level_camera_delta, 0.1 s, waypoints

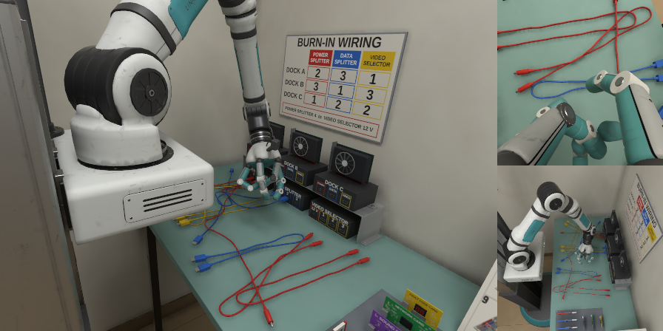R 76 361 707, 17 82 -55, -76 46 46, 39, tips 0 28 100, 24 -8 146, 16 22 108, -15 22 108, -23 -7 147. Base. Camera 1305, 2 36 93, 100 -6 0

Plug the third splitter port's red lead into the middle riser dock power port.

R500500500501499500499t500500501i500500500m500500500r500500500l499500500 B474472500
